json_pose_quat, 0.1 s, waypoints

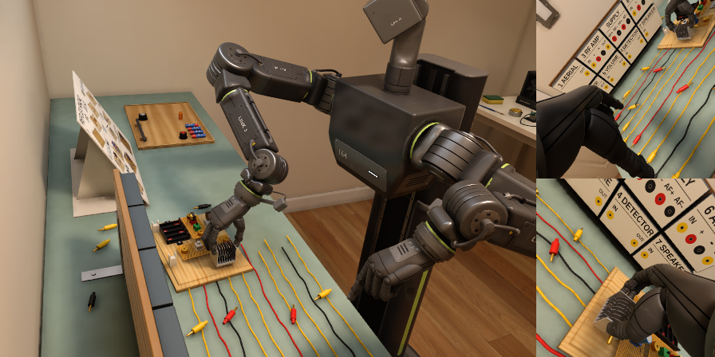R 490 13 71, 0 -4 -100, 100 -3 0, 40, tips 13 13 104, 19 66 105, 6 66 104, -9 36 47, -18 35 42. L 379 361 181, 0 0 -100, -91 42 0, 60, tips 13 11 103, 13 -88 104, 5 -36 62, -9 -33 56, -18 -33 51. Base. Camera 838 717 679, -47 -74 -48, -86 50 8
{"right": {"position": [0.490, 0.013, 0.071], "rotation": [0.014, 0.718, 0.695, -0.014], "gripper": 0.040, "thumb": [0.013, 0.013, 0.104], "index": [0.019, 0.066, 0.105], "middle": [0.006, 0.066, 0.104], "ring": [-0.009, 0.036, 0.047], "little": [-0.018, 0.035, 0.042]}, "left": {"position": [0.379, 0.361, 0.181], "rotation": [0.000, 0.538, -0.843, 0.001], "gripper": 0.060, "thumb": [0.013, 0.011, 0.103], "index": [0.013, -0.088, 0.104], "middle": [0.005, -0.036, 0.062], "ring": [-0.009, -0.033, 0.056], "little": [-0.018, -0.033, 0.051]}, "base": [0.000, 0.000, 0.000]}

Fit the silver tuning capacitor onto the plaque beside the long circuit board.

{"right": {"position": [0.491, 0.014, 0.063], "rotation": [0.004, 0.714, 0.700, -0.009], "gripper": 0.026, "thumb": [0.016, 0.043, 0.095], "index": [0.019, 0.051, 0.102], "middle": [0.005, 0.051, 0.099], "ring": [-0.009, 0.036, 0.046], "little": [-0.018, 0.034, 0.043]}, "left": {"rotation": [-0.001, 0.538, -0.843, 0.002], "thumb": [0.013, 0.010, 0.103], "index": [0.013, -0.089, 0.104], "middle": [0.005, -0.036, 0.063], "ring": [-0.008, -0.033, 0.056], "little": [-0.018, -0.033, 0.050]}, "base": [0.000, 0.001, 0.000]}
